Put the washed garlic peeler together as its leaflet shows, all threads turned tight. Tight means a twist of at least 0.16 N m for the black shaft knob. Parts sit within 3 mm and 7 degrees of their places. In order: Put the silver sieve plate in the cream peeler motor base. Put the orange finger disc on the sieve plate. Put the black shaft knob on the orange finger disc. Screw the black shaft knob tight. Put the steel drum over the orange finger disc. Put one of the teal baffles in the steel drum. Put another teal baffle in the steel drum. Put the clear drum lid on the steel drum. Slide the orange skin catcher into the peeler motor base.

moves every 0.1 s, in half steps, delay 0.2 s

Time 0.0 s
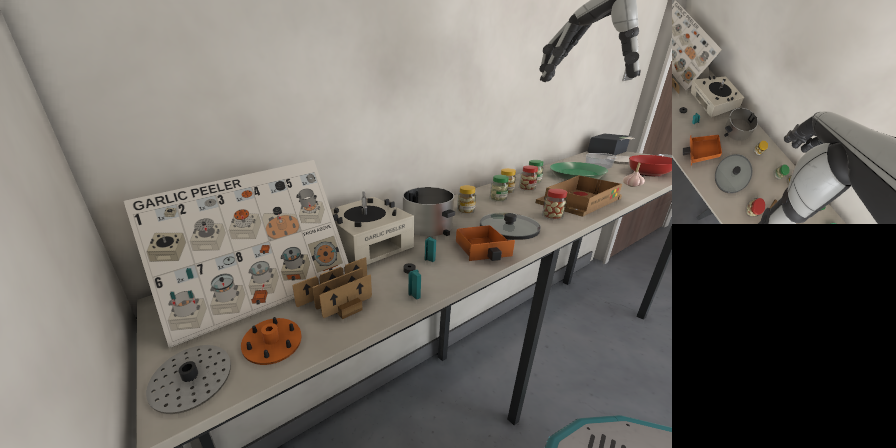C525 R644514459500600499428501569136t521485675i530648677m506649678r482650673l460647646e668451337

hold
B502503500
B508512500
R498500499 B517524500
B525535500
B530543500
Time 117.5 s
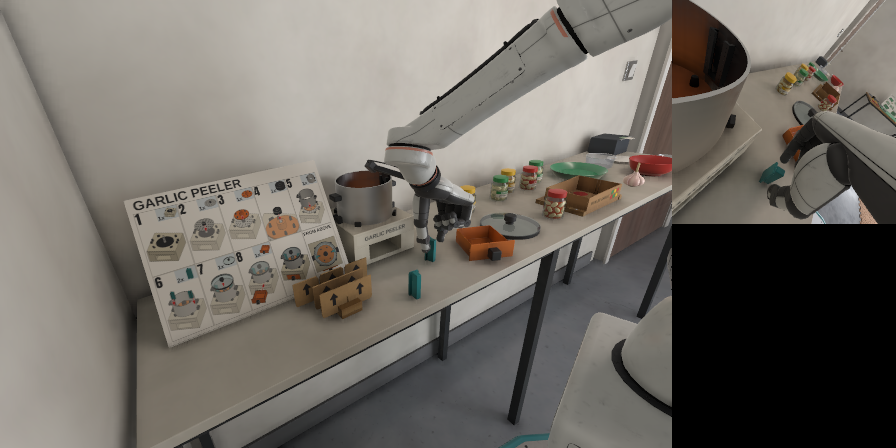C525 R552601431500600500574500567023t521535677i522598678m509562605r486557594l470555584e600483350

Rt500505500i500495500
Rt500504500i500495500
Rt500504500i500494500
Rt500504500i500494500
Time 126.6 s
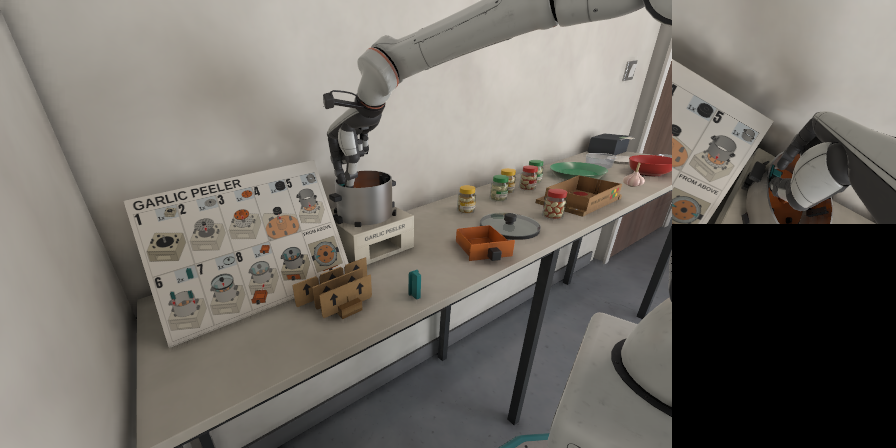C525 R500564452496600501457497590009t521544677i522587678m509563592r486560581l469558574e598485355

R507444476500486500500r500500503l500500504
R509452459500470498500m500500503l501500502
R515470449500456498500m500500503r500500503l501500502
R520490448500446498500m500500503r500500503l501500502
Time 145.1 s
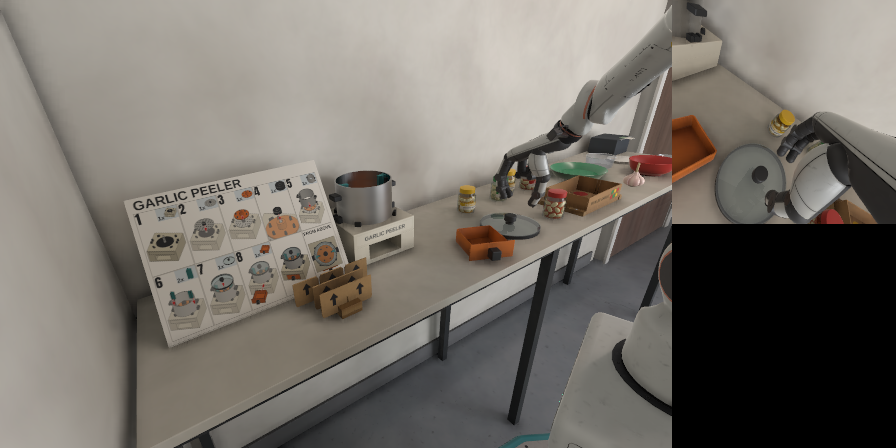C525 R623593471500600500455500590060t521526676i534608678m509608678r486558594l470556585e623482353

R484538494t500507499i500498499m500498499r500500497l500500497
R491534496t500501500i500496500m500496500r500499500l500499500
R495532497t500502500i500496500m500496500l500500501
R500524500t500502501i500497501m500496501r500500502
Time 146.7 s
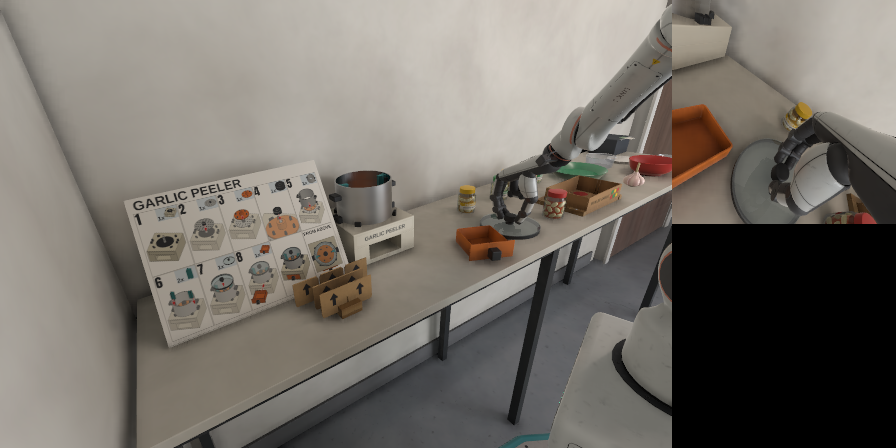C525 R618606469500600500455500590028t522541676i533591678m509590678r486557594l469556585e623483358

Rt499498500i500494500
Rt500504499i500498499m500497499l501500499
Rt501510497i499496498m500494498r500500496l501500496
R500496498t501511497i499498498
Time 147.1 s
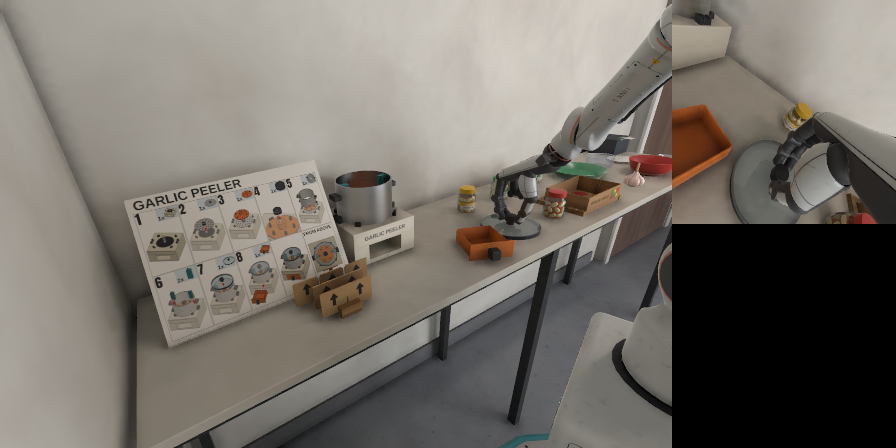C525 R618606469500600500455500590025t521541677i534586679m509588678r486557594l469556585e623483358

R500474500t501512498i499496499m500495498r500500496l501501496
R500446500t501512498m500494498r500500496l501501496
R500416498t501513497i499494498m499493497r500500496
R500396498t501514496i499493498r500501496l500501497
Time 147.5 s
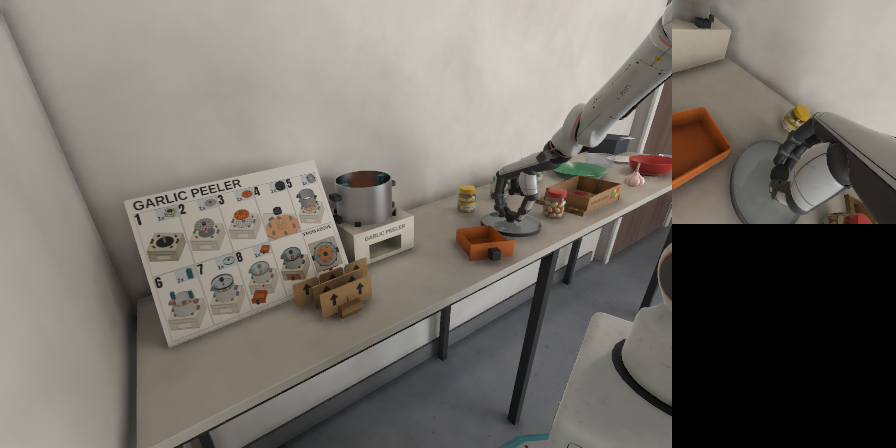C525 R618601469500600500455500590022t522543676i533587678m509587678r486557589l470557580e622482355

R500386498t501515495m499491496r500501496l500501497
R500386498t501516496i499493498r499501496l500501497
R498386499498498499500r499501496l500501497
R491388498l500501497
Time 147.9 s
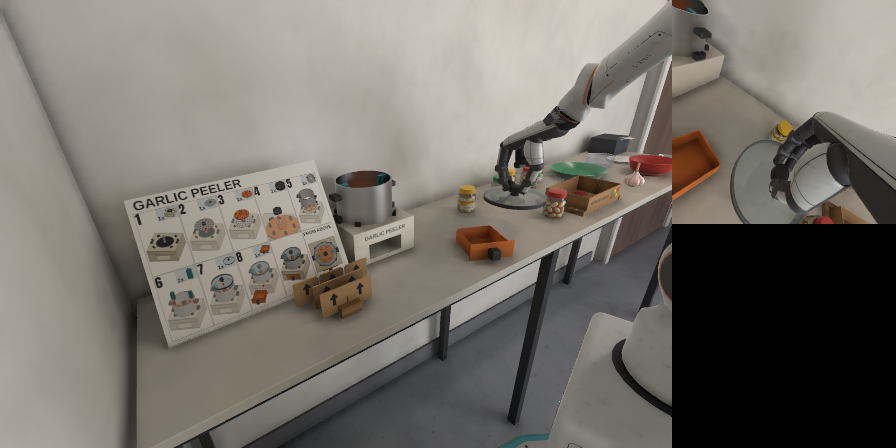C525 R618581469500600501455499590022t522544676i534586678m508587678r486558584l470558576e621481347

R472396496r500502498
R450404496500498500500
R424426491
R405448488r499502499
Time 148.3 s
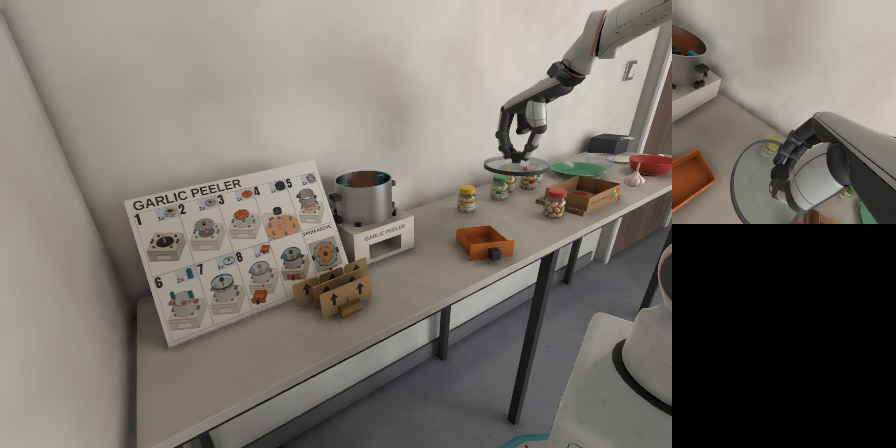C525 R614558468501600500455500589022t522544676i534586678m508587678r486559580l469559573e620480340

R396474488
R390488487500498502500
R388498488
R388500486
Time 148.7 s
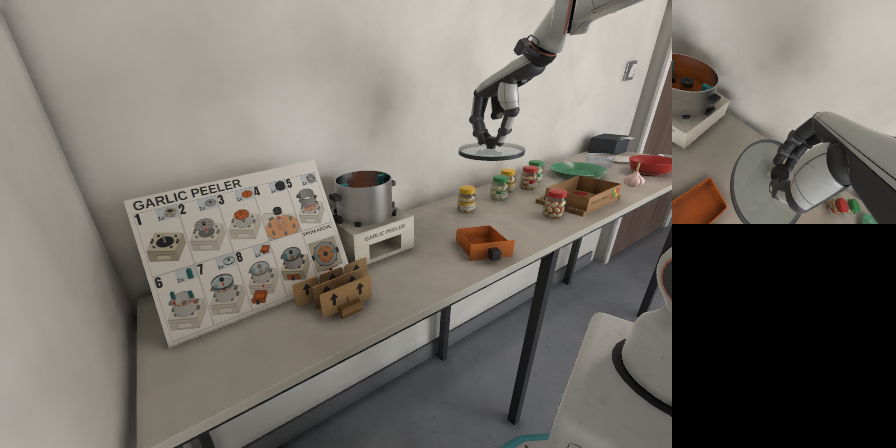C525 R594548466501600500454501589022t522544676i534586678m508587678r485561580l469559572e619480336

R388500488
R390498487
R390498487501498504500
R392498487
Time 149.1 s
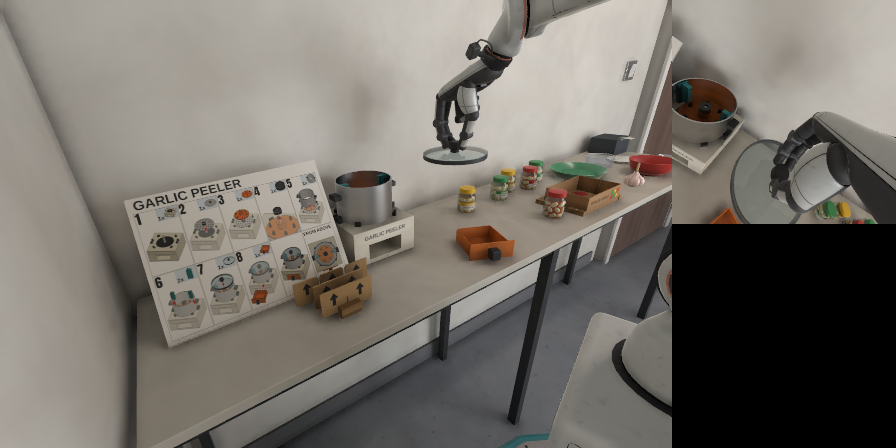C525 R569548464502600500454501589022t522544676i534586678m508587678r485561580l469559572e618480337

R390500485
R388500486500498502500
R390498487
R392498487
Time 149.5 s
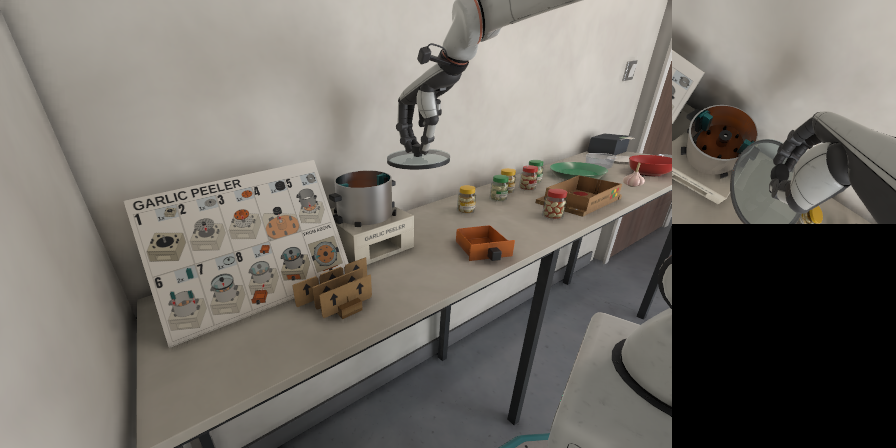C525 R545549461501600500453500588022t522544676i534586678m508587678r485561580l469559572e615481343

R392498487
R398500487500498502500
R423508490
R457516494
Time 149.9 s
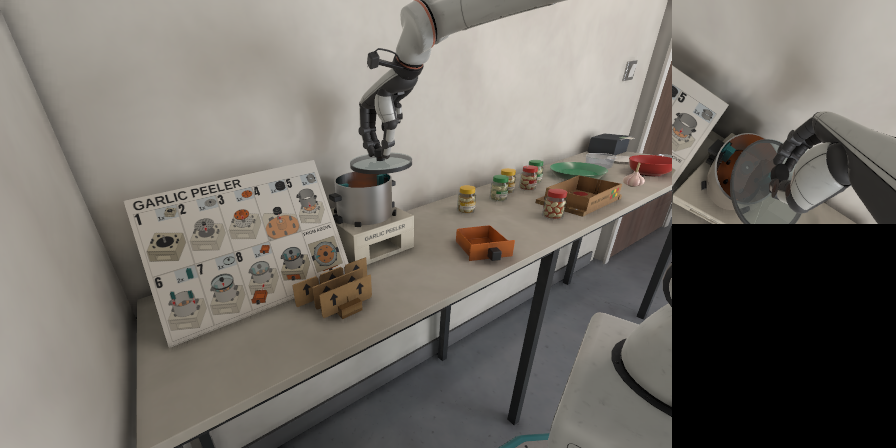C525 R520548459501600500452500588022t522544676i534586678m508587678r485561580l469559572e607482351

R485510497
hold
hold
R502498500
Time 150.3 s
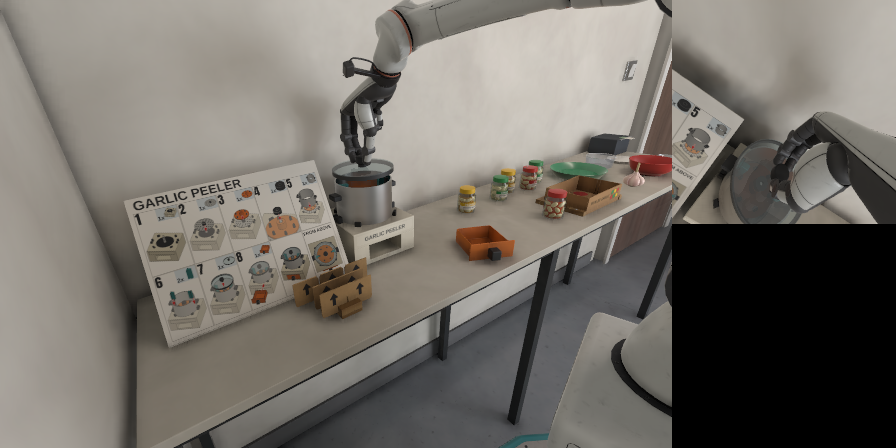C525 R511551458501600500452500588022t522544676i534586678m508587678r485561580l469559572e601484355

R502502500
R502512501499500502500
R503522503497500503500
R502526501
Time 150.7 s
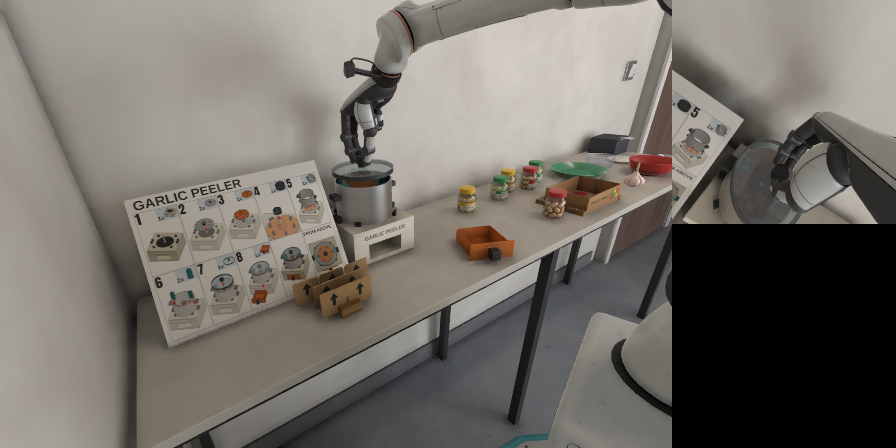C525 R511552458500600500452500588022t522544676i534586678m508587678r485561580l469559572e602484354

R502522500
R502518500
R504516499
R504510499
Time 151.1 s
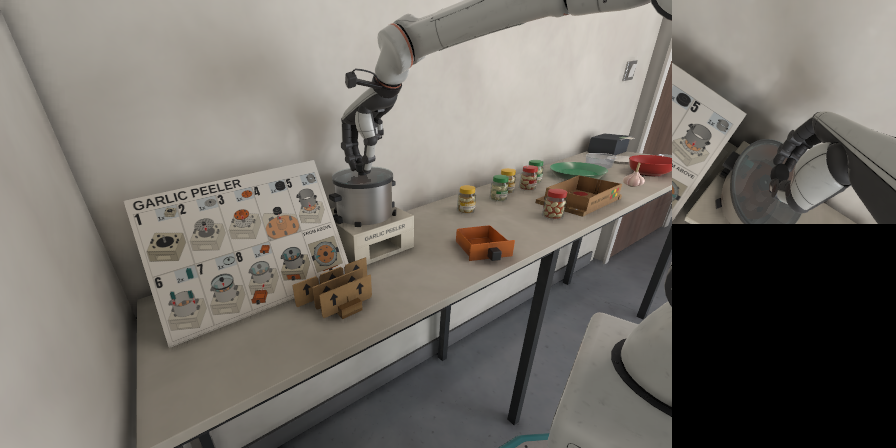C525 R511557458499600499452501588022t522544676i534586678m508587678r485561580l469559572e601484355

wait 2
Rt500508498i499496499m500496499
R501498498t500499500i500499500m500499500
Ri500501500m500501500
Rt500499500i500502500m500502500
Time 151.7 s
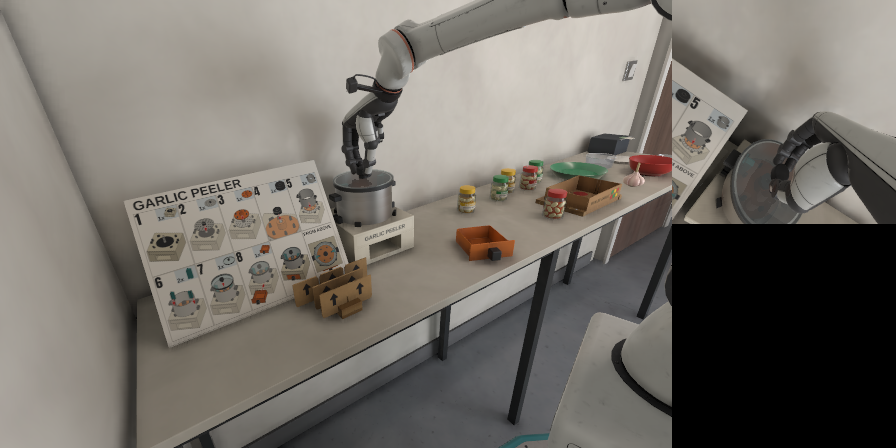C525 R512559458499600499452501588022t522543677i533586678m508587678r485561580l469559572e601484355

Rt500499500i500503500m500503500
R502494500t500498500i500503500m500503500
R502474500t500492500i500509500m500509500r500497504l501498504
R504452499500504502500t500487500i500514500m500513500r500498504l500498504
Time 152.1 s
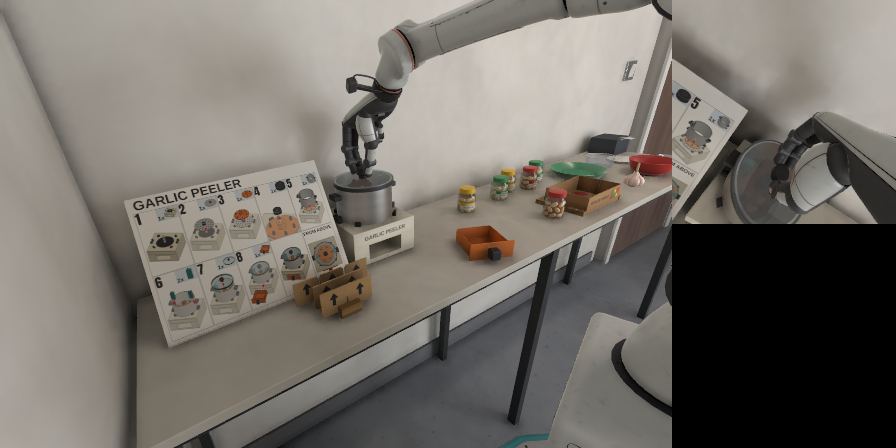C525 R512559458499600499452501588027t522541677i534589678m508590678r485561580l469559572e601484355

R511446495499522502500t500484500i500517500m500516500r500497509l501496505
R525454492499540502500t500483500i500517500m500517500r500500506l501499507
R553470481499550502500t500483500i500517500m500517500r500500505l501499505
R583484470499554504500t500483500i500517500m500517500r500500503l500501504
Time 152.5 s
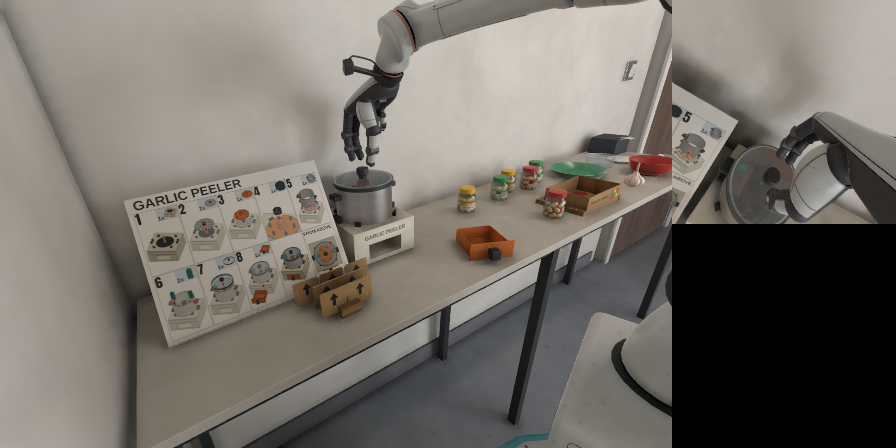C525 R513550458498600498462501593059t522526677i534606678m508606678r486558587l469555578e602484354

R603494465499552504500t500483500i500517500m500517500r500500503l501500503
R607500464500550502500t500487500i500513500m500513500
R605512465500554500500r500499502
R600524464498560500500
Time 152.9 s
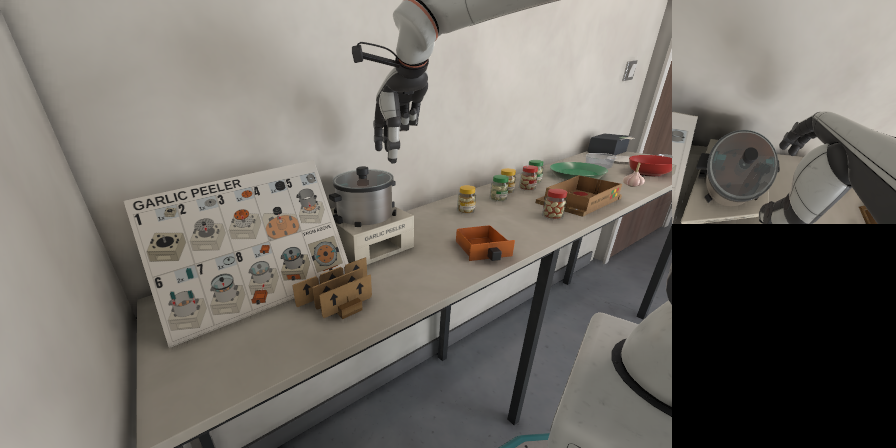C525 R531547452493600500500500600103t521504677i534629678m509629678r486558592l470556584e610481345

R599538466498564500500r500499501
R591548468500564500500
R585562469500562500500
R579570471500560500500
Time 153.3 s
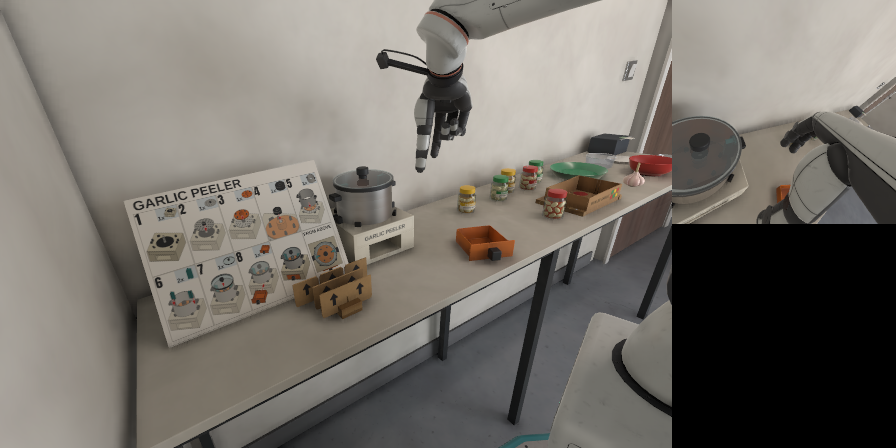C525 R552553444490599504544501590112t521499677i534633678m509633678r486557593l470555584e619480336

R574576474500558500500
R572582475502560500500
R570584475501560498500
R570580475501558498500
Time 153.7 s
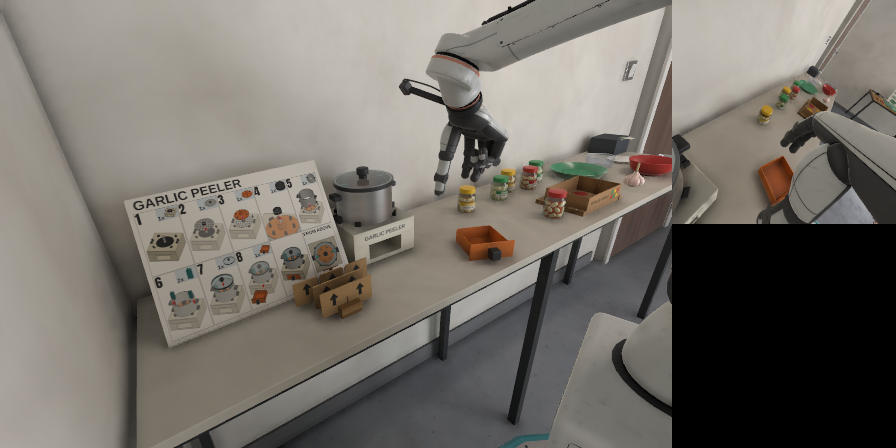C525 R570570438491599511582501557112t521499677i534633678m509633678r486557593l470555584e620480335

R570580473502558500500
R564578474502556500500
R545566483501540498500
R525548492500520498500
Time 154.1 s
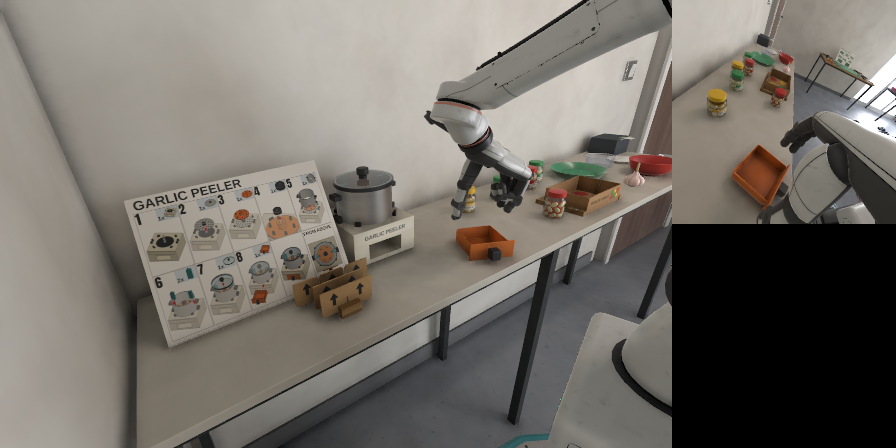C525 R583585433495599516598501522112t521499677i534633678m509633678r486557593l470555584e617480338

R511526495
R503508497498502499500
hold
R500498500500500500500
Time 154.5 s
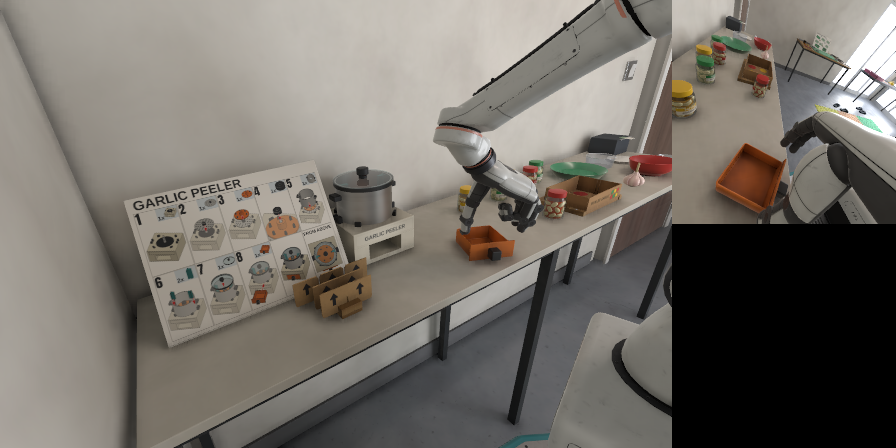C525 R588594432498599517600500507112t521499677i534633678m509633678r486557593l470555584e613481343

hold
R500502500
R499516506
R499530513500498500500
R498538511
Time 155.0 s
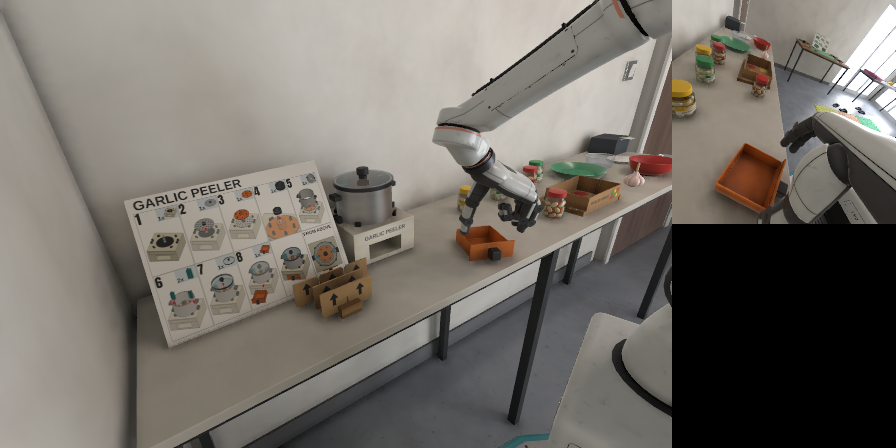C525 R588594432499599517600500507112t521499677i534633678m509633678r486557593l470555584e613481343

R499536506
R500532502
R500528500
R500522500
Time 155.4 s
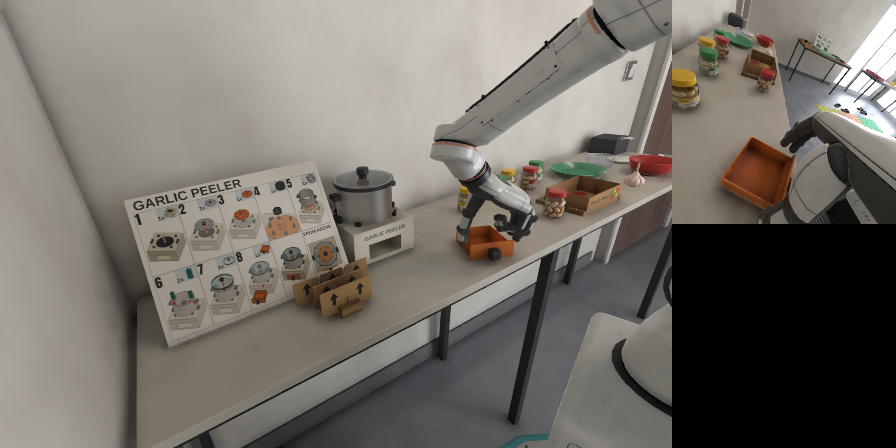C525 R588603434499599517600500508112t521499677i534633678m509633678r486557593l470555584e609482348

R502516500
R501508498
R501504498
hold
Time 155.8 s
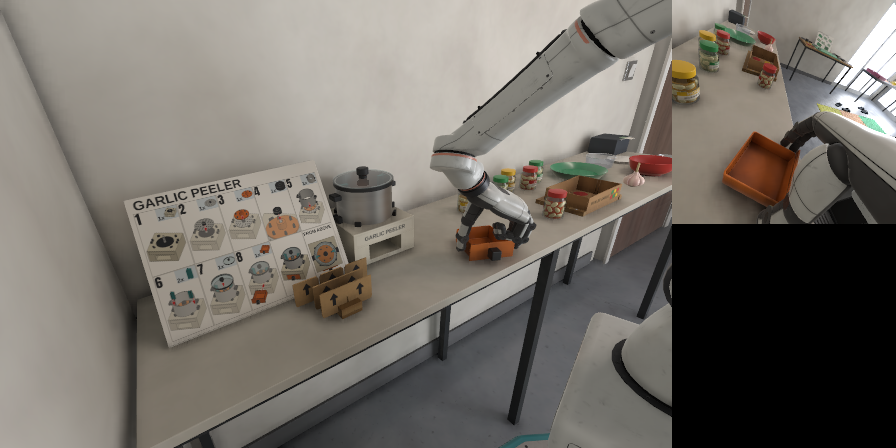C525 R588607434499599517600500508112t521499677i534633678m509633678r486557593l470555584e607482351

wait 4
R502498501
hold
hold
hold
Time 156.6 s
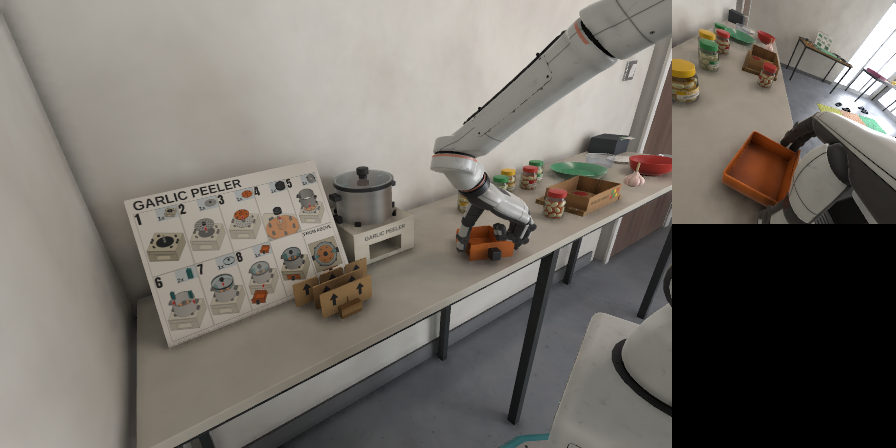C525 R588607434499599517600500508112t521499677i534633678m509633678r486557593l470555584e607482351

Rt500504500i500496500m500495500
hold
Rt500504500m500495500
Rt500504500i500496500m500495500
Rm500495500
Rt500504500i500496500m500495500
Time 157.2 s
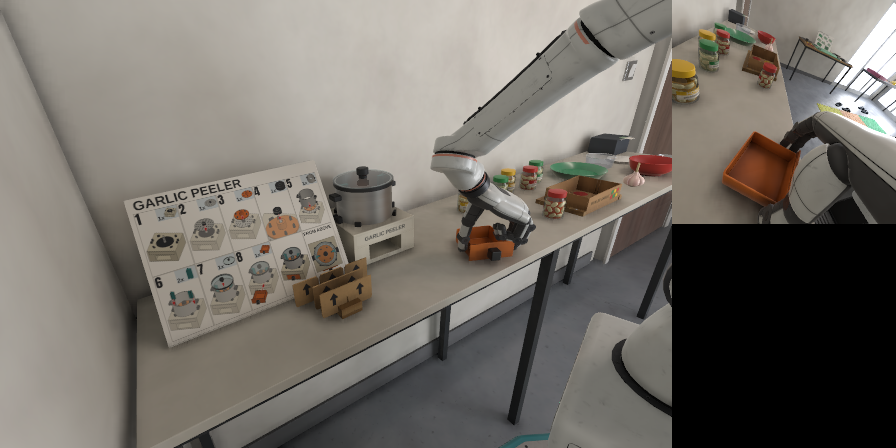C525 R588607434499599517600500508104t522503677i534629678m508628678r486557593l470555584e607482351

Rt500504500i500496500m500495500
Ri500496500m500495500
Rt500498500i500496500m501500500
Rt500502500i500500499m500499500
Rt500511500i500497500m500496499r500500498l500500498
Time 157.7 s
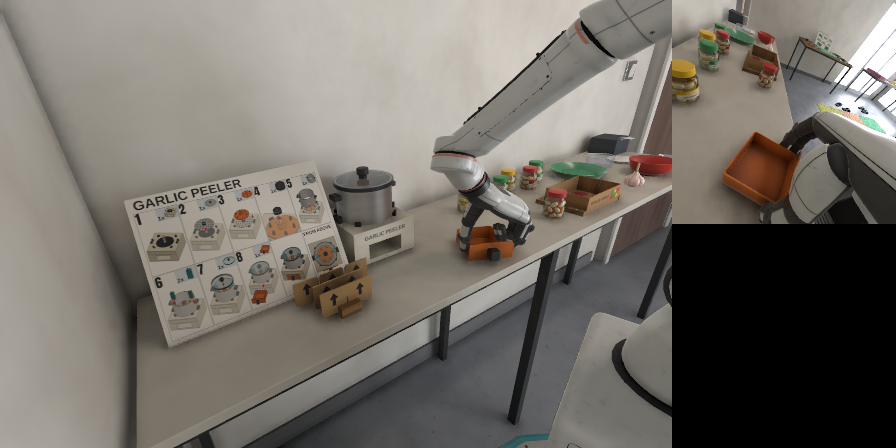C525 R588607434499599517600500508095t522507677i534623678m508622678r486557593l470555584e607482351

Rt500519500i499495500m500492499r500500496l501500496
R498488499500498500500t500520499i499492500m500490498r500500496
R495468495t501520499i499490500m500488498r500500496l501501496
R479450489502492500500r500500496l501501496
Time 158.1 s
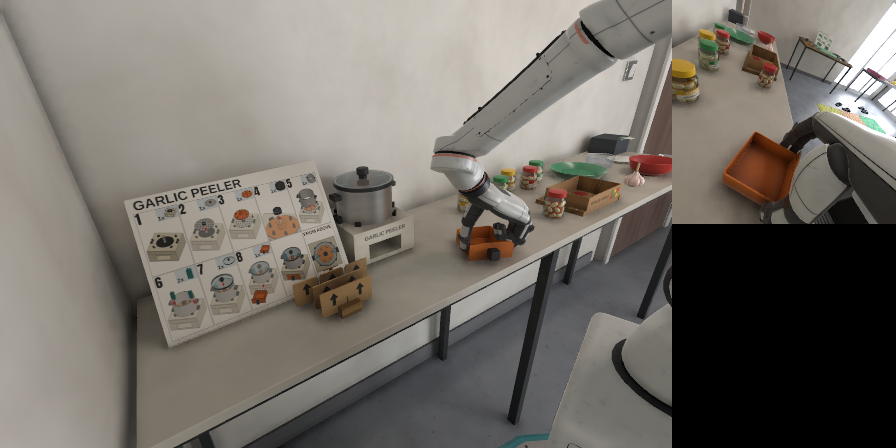C525 R588607434499599517600500508093t522508677i534623678m509622678r486557591l470556582e607482351

R452440479506482501500r500501496
R429446472506476501500r500501496l500501497
R418458466507474502500r500501496l500501497
R413476463507474502500
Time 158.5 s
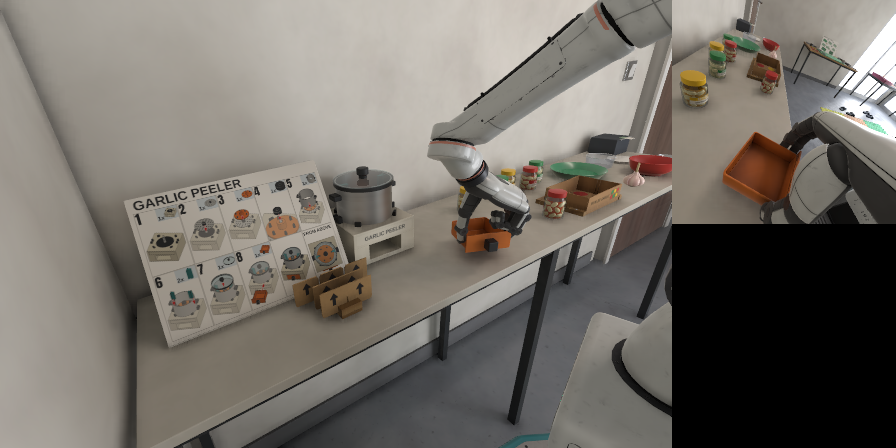C525 R582598432497598519599500515092t522509677i533622678m509621678r486557586l470557577e611481345

R411490462505476503500r500501497l500501497
R409506462505476505500
R411522464505474505500m500489499r499502498l500501498
R417536464503472505500
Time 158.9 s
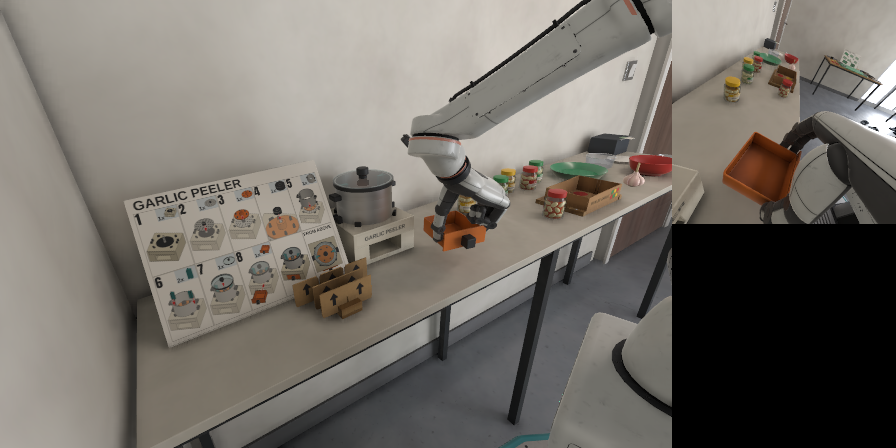C525 R561592423492597523594499535092t522509677i533622678m509621678r486558581l469558573e610481341

R422550467503474505500
R438548474503480505500r500502499l500501500
R455540482501484504500
R475526490501490504500
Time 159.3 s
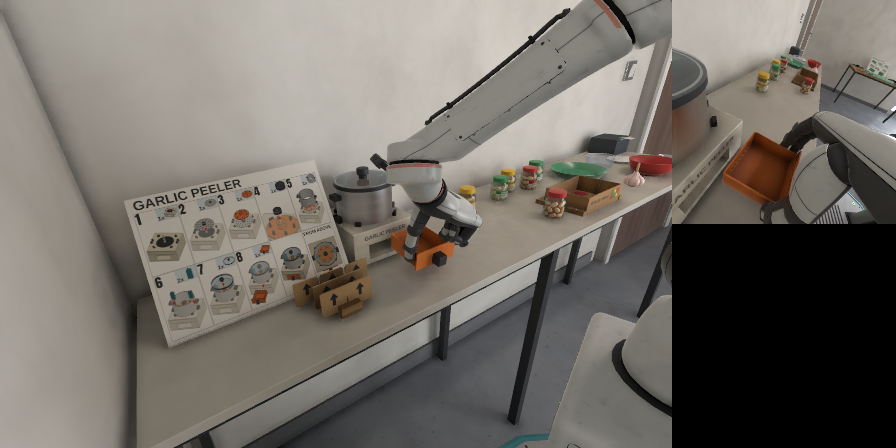C525 R543600416486596525585499552092t522509677i533622678m509621678r486560580l469559572e602482343

hold
hold
hold
R498502511498496500500
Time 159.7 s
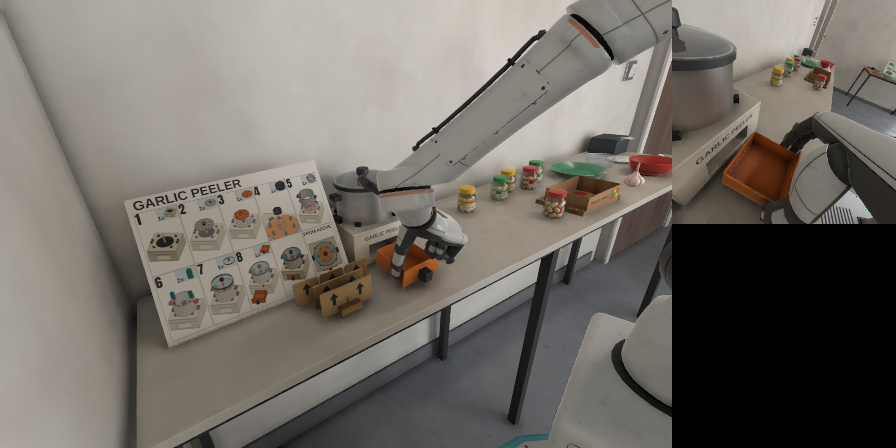C525 R538605414483595526582499557092t522509677i533622678m509621678r486561580l468560572e599483344

R494502520498494500500
R494502520
R496500511
R498498507500500500500
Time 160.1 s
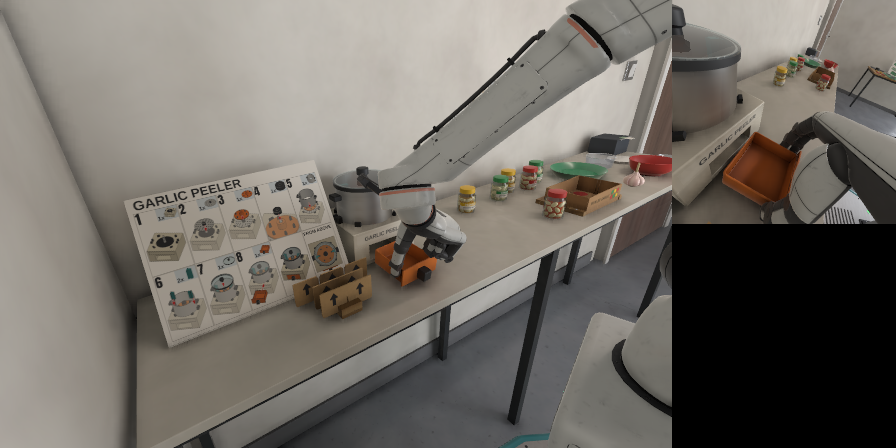C525 R537606416482595524581500559092t522509677i533622678m509621678r486561580l468560572e599483344

R499498506
R501504506
R503508503
R503504505
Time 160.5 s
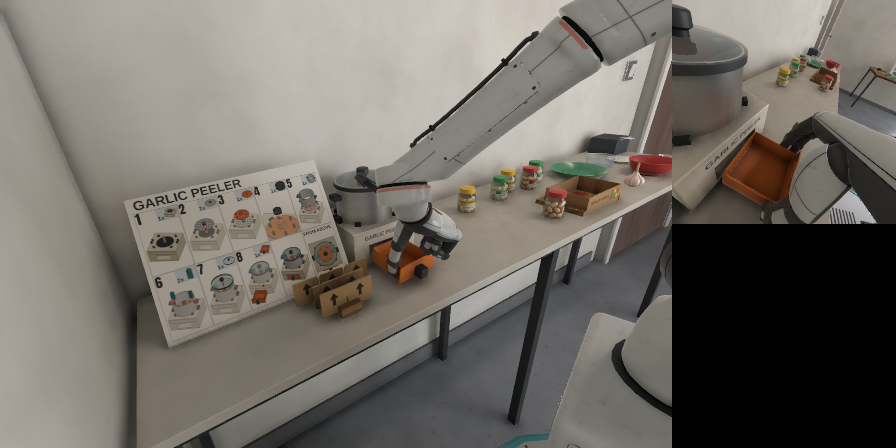C525 R536606418482596524581500559092t522509677i533622678m509621678r486561580l468560572e598483345

R504500509
R498500511500502500500
R492498508500506500500
R485498508500510500500
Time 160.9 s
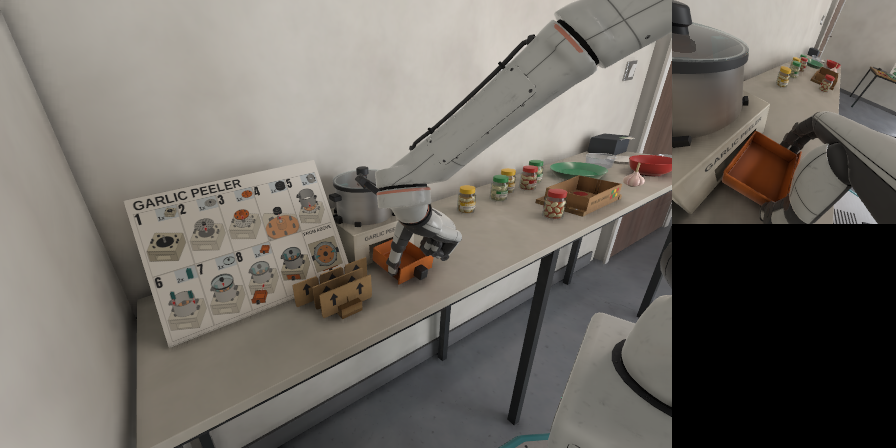C525 R536607420482595524581500559092t522509677i533622678m509621678r486561580l468560572e597483346

R485498506500512500500
R491498504
hold
hold
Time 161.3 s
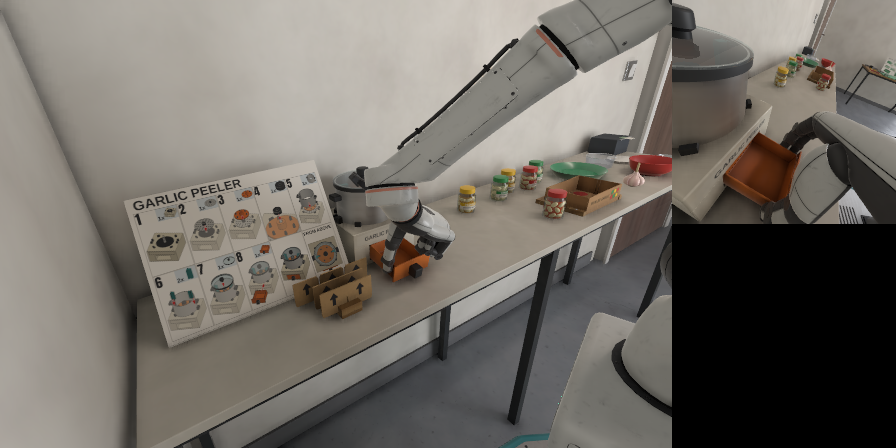C525 R534606421484595525584499554092t521508677i533622678m509621678r486561580l468560572e593485348

R497498503498504500500
R491496506496506499500
R491492513493504498500
R492490518491500496500
